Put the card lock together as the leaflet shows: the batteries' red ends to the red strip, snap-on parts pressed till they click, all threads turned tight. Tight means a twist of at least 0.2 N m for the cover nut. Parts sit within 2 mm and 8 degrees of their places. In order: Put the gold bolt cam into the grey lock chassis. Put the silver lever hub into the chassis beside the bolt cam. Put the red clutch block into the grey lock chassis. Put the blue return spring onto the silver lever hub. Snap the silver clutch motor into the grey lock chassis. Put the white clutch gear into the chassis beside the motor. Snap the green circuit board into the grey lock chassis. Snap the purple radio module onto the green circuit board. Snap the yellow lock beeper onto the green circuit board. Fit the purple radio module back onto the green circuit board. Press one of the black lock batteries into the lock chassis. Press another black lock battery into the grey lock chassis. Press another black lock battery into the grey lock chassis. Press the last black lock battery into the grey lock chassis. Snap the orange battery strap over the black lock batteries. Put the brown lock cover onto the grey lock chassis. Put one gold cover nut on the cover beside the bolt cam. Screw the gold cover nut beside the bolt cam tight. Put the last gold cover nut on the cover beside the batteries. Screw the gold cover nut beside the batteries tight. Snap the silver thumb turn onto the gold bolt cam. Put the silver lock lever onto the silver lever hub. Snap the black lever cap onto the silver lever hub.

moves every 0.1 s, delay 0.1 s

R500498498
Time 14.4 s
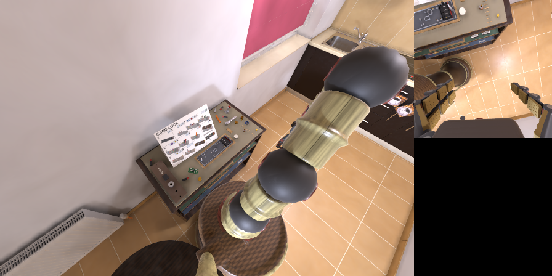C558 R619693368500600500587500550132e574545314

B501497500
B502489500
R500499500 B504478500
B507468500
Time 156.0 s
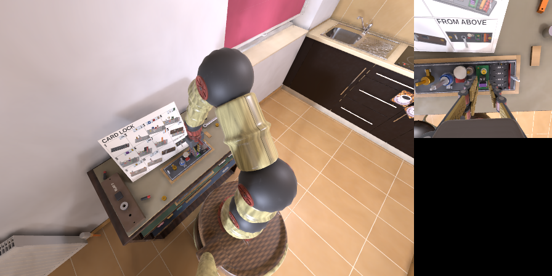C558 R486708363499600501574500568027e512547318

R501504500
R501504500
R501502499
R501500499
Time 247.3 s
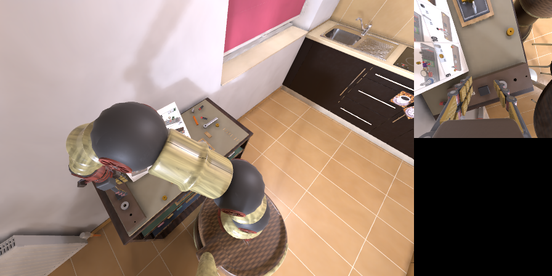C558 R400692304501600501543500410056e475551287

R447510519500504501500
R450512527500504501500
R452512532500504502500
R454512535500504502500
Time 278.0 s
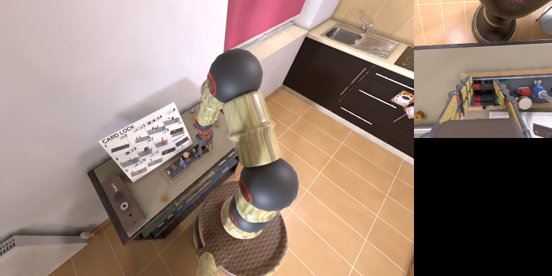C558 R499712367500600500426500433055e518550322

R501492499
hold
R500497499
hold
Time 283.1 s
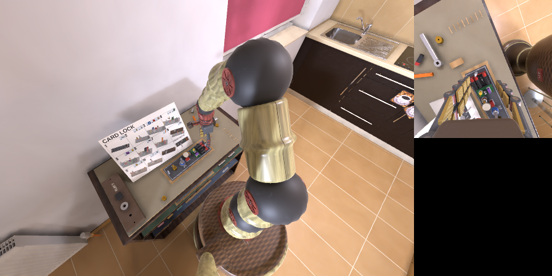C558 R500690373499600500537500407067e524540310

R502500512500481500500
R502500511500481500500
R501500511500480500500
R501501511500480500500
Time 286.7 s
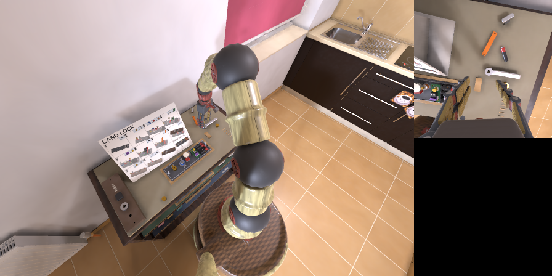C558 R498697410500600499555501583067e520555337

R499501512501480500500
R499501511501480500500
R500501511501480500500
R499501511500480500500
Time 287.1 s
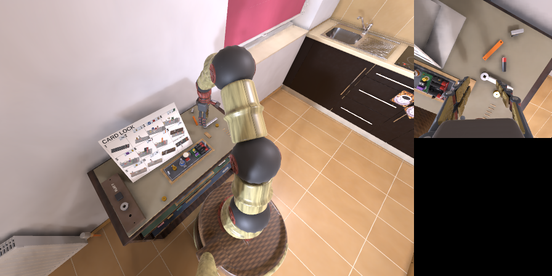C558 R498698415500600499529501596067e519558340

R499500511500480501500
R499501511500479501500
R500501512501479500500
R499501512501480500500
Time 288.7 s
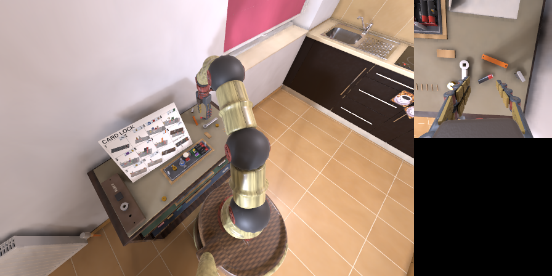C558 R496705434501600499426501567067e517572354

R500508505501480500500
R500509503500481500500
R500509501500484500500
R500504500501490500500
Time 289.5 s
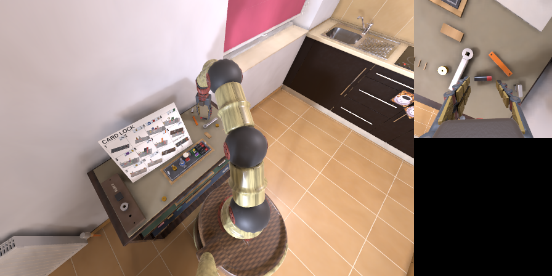C558 R496711437500600500405500531067e517576357

hold
hold
R499498498
hold
hold
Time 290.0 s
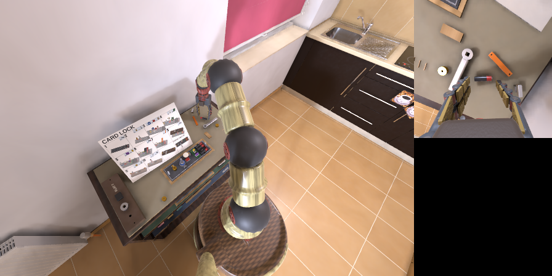C558 R496711437500600500405500532067e517576357

hold
R500503500
R500507500499501500500
R500509500
R500507500
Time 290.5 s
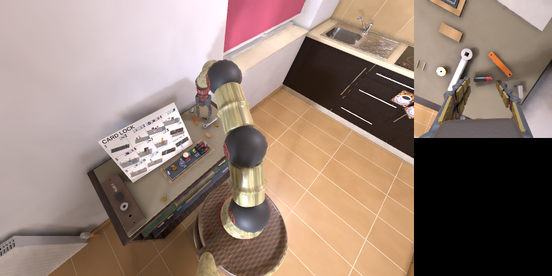C558 R495712438500600500405500532067e516577358

R500505499
R501504498
R500502498
hold
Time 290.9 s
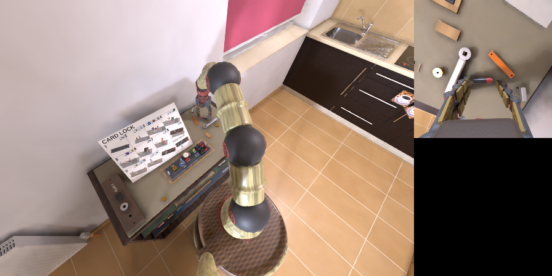C558 R496716438500600499405501533067e516579359

R500499499
hold
hold
R500498499500500500478
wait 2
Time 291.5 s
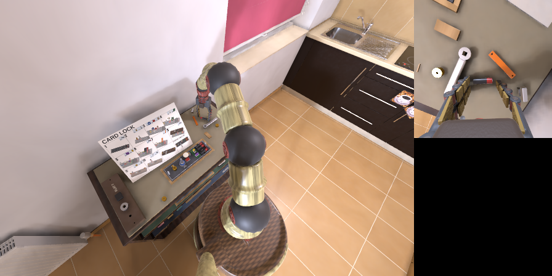C558 R496716438500600499405501533067e516580359

hold
hold
hold
hold
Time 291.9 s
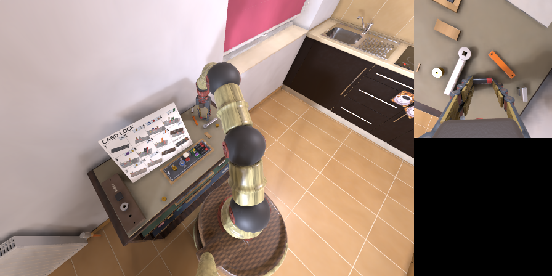C558 R496716438500600499405501533050e516580359

hold
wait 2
R500489498501503500500
R500480497501507500500
R499473493500513500500
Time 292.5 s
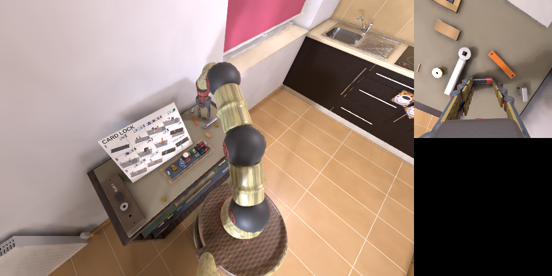C558 R496716437500600499406501534049e516579358

R499475489499517500500
R498479484499520500500
R498483480500520500500
R498487476500520500500
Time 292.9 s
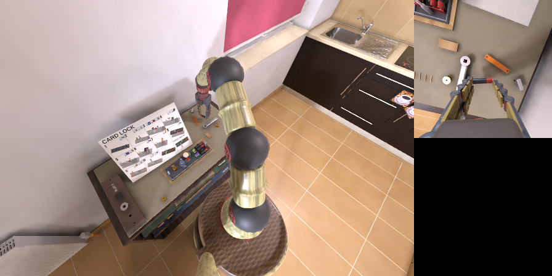C558 R495706434500600499416500554049e517572354

R498490474499520500500
R497493474499520500500
R497496474499520499500
R497498473500519499500
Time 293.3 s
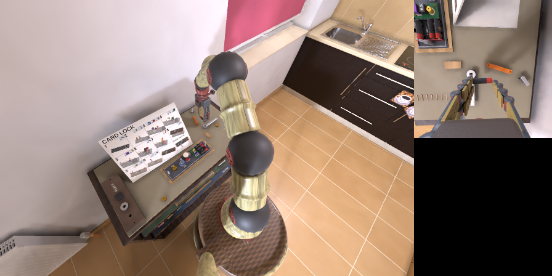C558 R495703425500600499434500575049e517565347

R497498473500519500500
R498497473500520500500
R498498473500520500500
R497498474500520500500
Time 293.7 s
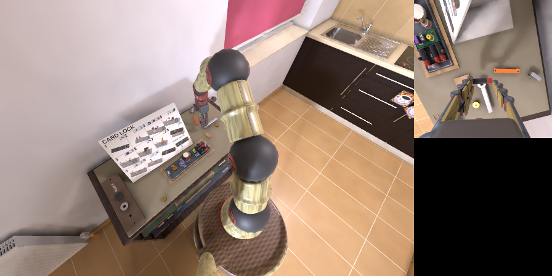C558 R494702414500600499458501591049e517560341

R497499473499520500500
R498498473499520500500
R499498473500520500500
R498498474500519500500
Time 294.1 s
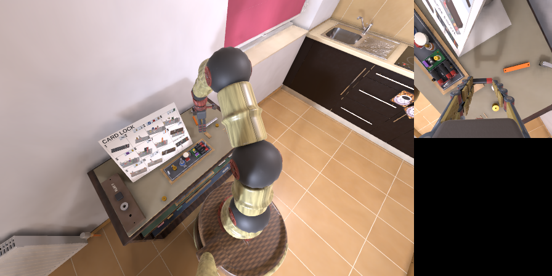C558 R493702404500600499485501599049e516556336

R498499473499519500500
R499498474499520500500
R499498473500520500500
R500498473500520500500
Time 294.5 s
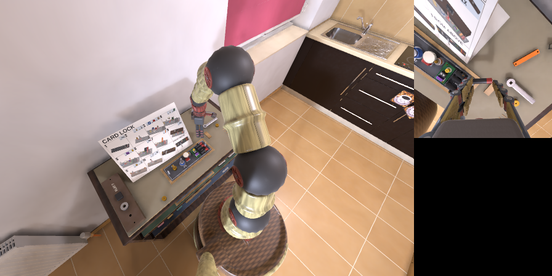C558 R492702393500600499513501599049e516553330

R500499473500519500500
R501498474499520501500
R502499474499520500500
R504498474499520500500
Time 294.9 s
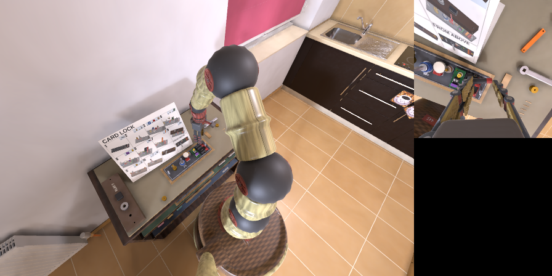C558 R492702383500600499540501592049e517549324

R506500474500519500500
R509503477500520500500
R510508480500519500500
R508513488499514500500
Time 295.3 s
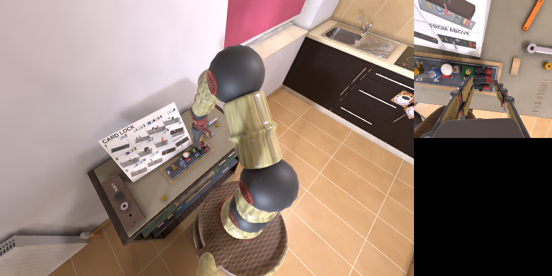C558 R494703373500600499564501577049e518547319

R504514495500507500500
R503515495498503500500
R504515495
hold
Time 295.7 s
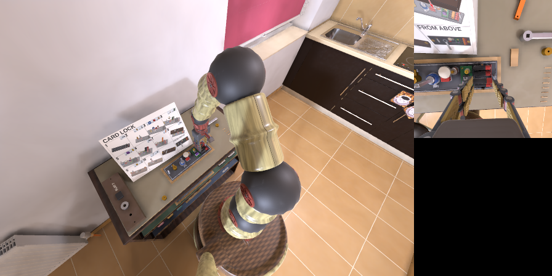C558 R495704372501600504574497568049e517547319

hold
R504510495
R504506495
R504501495
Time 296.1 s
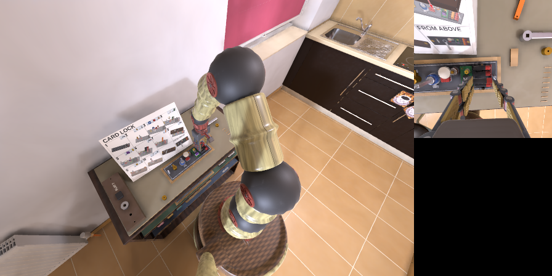C558 R495704372501600504574497568049e518547319

R504498495
R503496497
R502495498
R502501498
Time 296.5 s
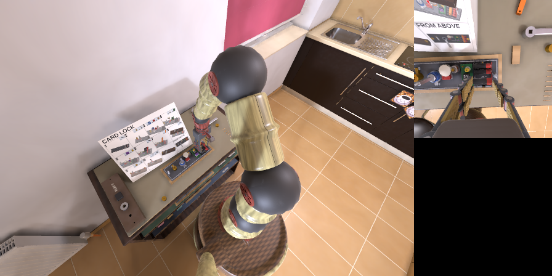C558 R495704370500600499574501567049e518547318

R501507499
R501508500
R500507500
hold
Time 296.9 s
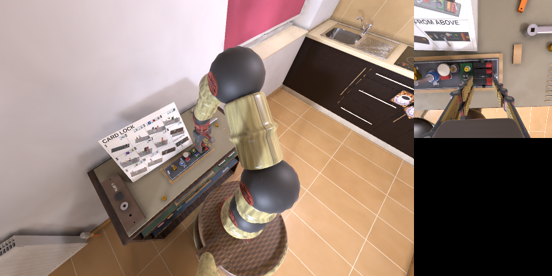C558 R496706370500600499574501568049e518548320

R501500499
hold
hold
hold
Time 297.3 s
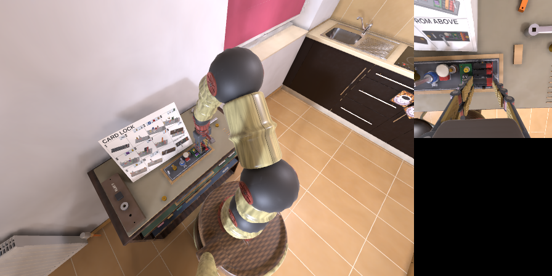C558 R496707370500600499574501568049e518548320

hold
hold
R502499500
hold
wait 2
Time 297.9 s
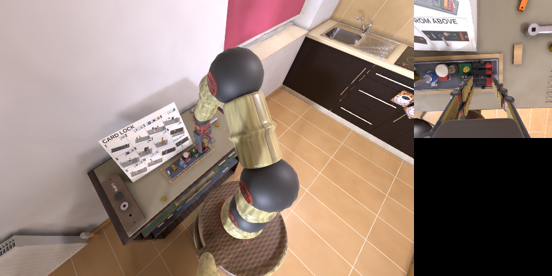C558 R496708370500600499574501568049e518548320

R500501499
R501503499500499500500
R501506499
R501508499
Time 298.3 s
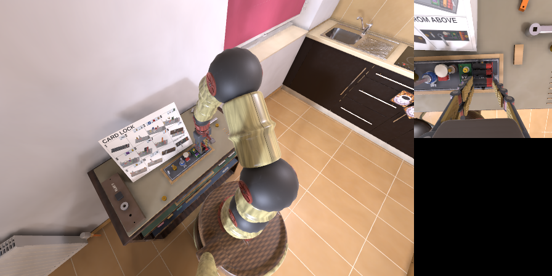C558 R496709370500600499573501568049e517549321

R501508499
R501506500
R501503500
hold
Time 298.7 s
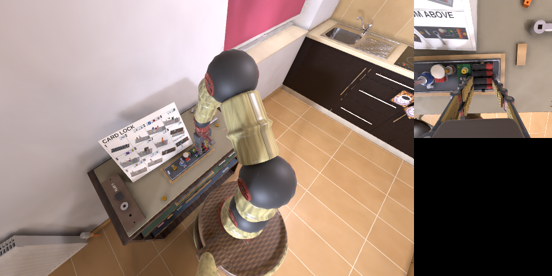C558 R496712370500600499573501568050e517551323

hold
R501501500500500500510
R501501500500500500505
hold
hold
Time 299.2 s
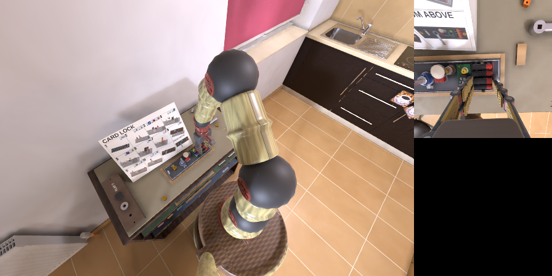C558 R496712370500600499573501568050e516551324

hold
hold
R500497499
R500494499
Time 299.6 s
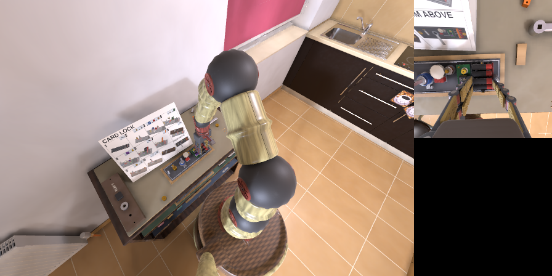C558 R496712370500600499573501568054e516551324

R501491499
R501491499
R501493499
hold
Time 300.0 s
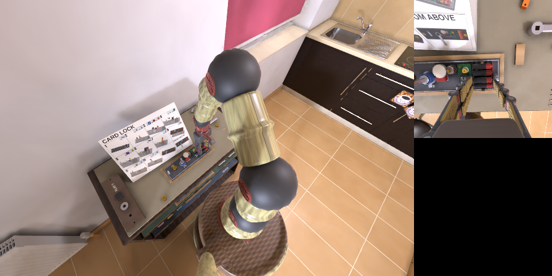C558 R496710370500600499573501568055e517550322

hold
hold
R501499499500500500471
hold
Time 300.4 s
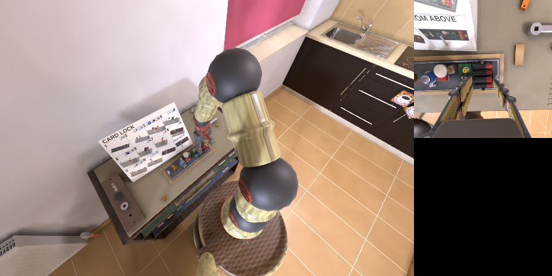C558 R496709370500600499573501568055e517550322

hold
hold
hold
hold
hold
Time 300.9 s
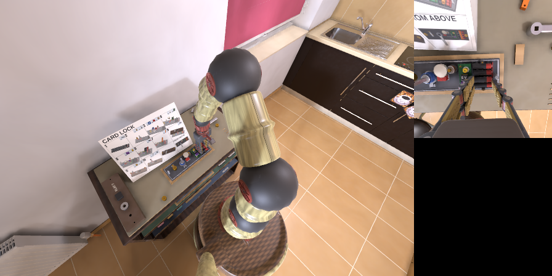C558 R496709370500600499573501568041e517550322

hold
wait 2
R501499500
R500499501
R500502501
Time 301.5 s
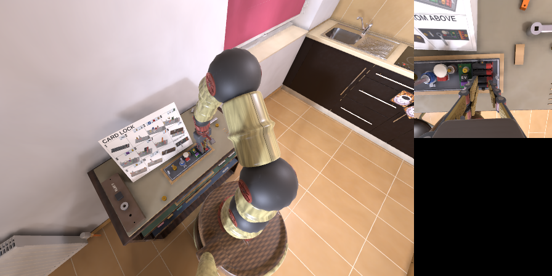C558 R496709370500600499573501568026e517550322

R500509501
R500514500
R501518499
R500500501
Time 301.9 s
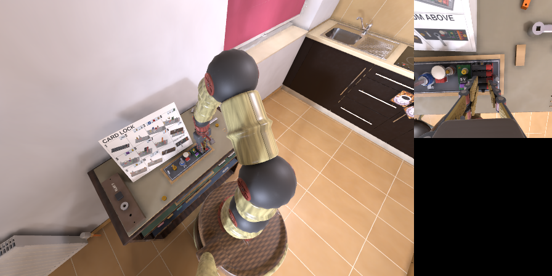C558 R496711371500600499573501568026e516551323

hold
hold
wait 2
R500488500500501500500
R499478503500502500500
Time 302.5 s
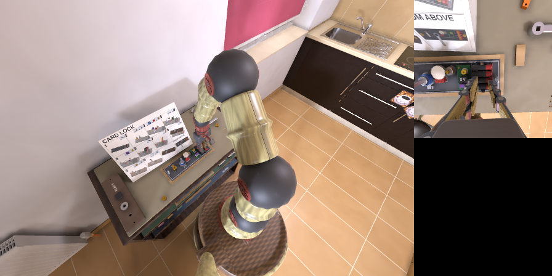C558 R496711370500600499573501568026e516551323

R493472515500504500500
R488476527500506500500
R484488542500507500500
R486500549500508500500
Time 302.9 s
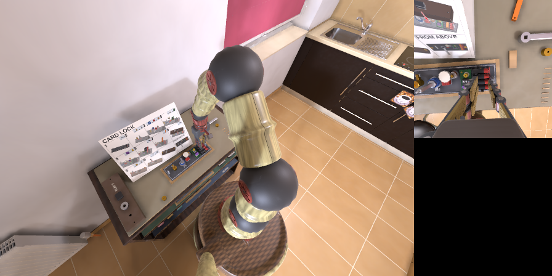C558 R493702376500600499577500564026e517548321

R488507552500508500500
R490506553501508501500
R491506551501507501500
R492507551501507501500
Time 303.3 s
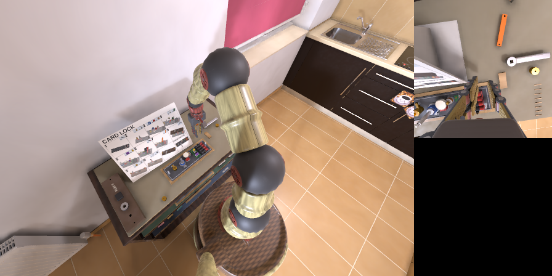C558 R488704393500600498582501557026e514555333

R491508552501507500500
R491508552502508500500
R492508547502507500500
R493508540501506500500
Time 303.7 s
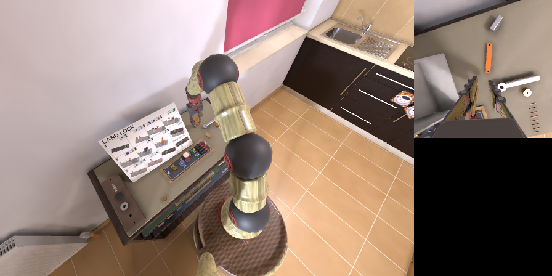C558 R483708417500600498589501546026e511567346

R495509528501504500500
R497508517501503501500
R500504507
hold
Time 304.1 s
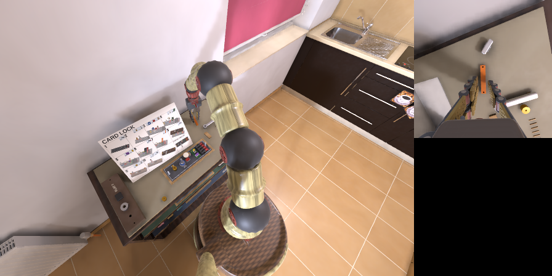C558 R481712429500600498591501541026e509576353

R500498499501500500500
hold
hold
R500502499
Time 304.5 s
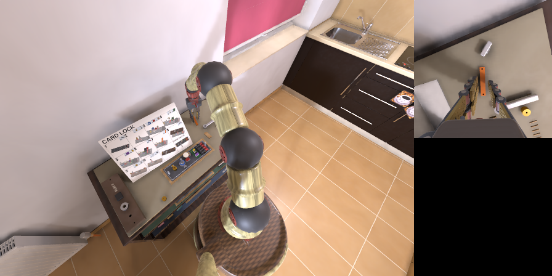C558 R480713431499600499592501540026e509576354

R500505499501500499500
R500508498
R500507499
R500506499
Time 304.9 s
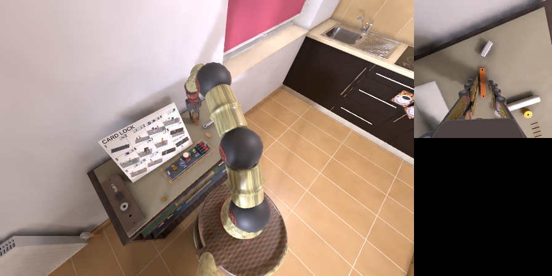C558 R480715431500600500592500540026e508577355

R501504499
hold
R501500499
hold
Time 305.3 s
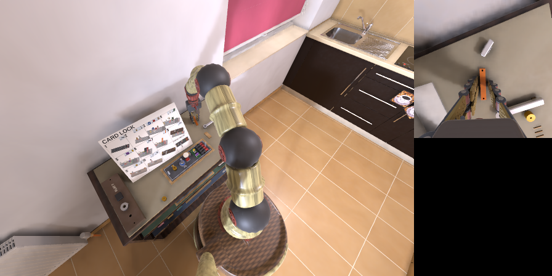C558 R480717430500600500592500540026e508579355

hold
R500499499500500500481
hold
hold
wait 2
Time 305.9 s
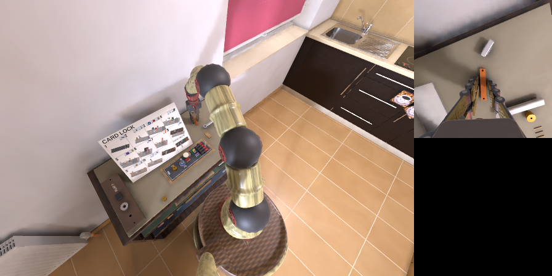C558 R480718431500600500592500540019e508579356

R501498499
hold
hold
hold
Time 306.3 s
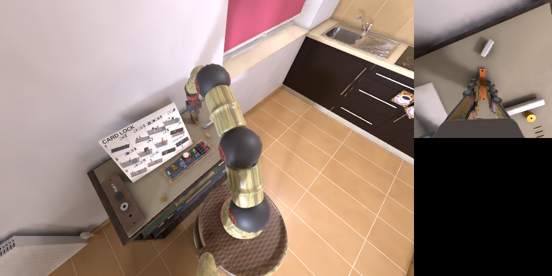C558 R480718430500600500592500540013e508579355

hold
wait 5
R500497498
hold
R500498499
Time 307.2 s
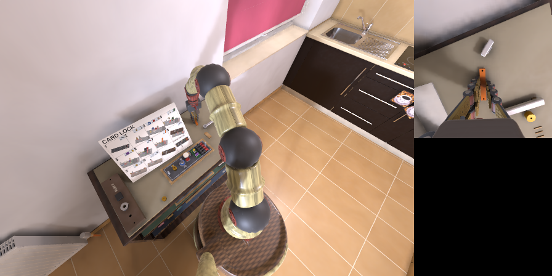C558 R480718430500600500592500540013e508579355

hold
hold
R501489496
R503479491500498500500
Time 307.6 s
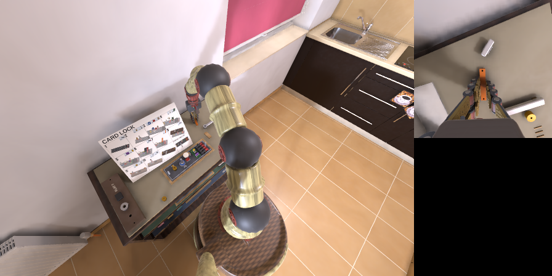C558 R480718430500600500592500540013e508579355

R505472477500496500500
R508474462500494500500
R509479452500492500500
R510484449499492500500
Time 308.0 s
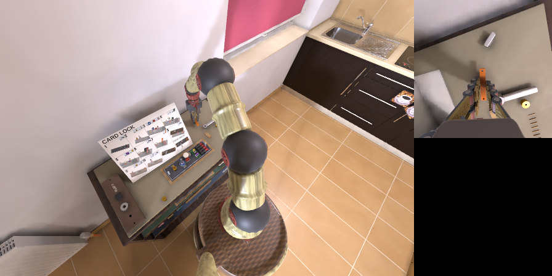C558 R482709422500600501590500544013e510569347

R511488448498492500500
R511488449498492499500
R511487449499492499500
R511488448499493500500
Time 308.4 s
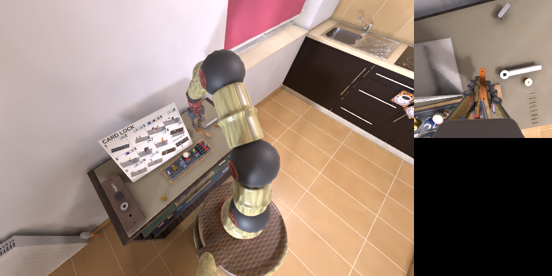C558 R486704402500600500584500554013e513557335

R512490448499493500500
R512494450498493500500
R510503457498493500500
R507513466498494500500
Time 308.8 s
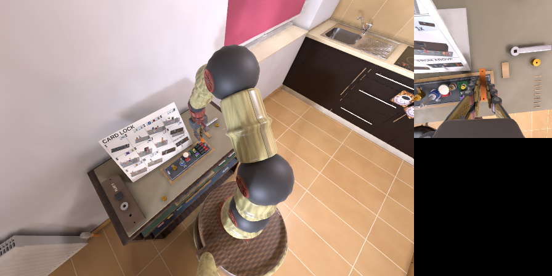C558 R491700382500600500578500563013e517548322

R504517481499496500500
R502515492
R501508499
R501502499
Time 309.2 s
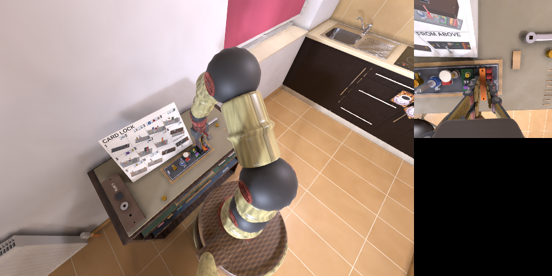C558 R493705373500600499574500567013e516549321

hold
R502499499
R501499500
hold
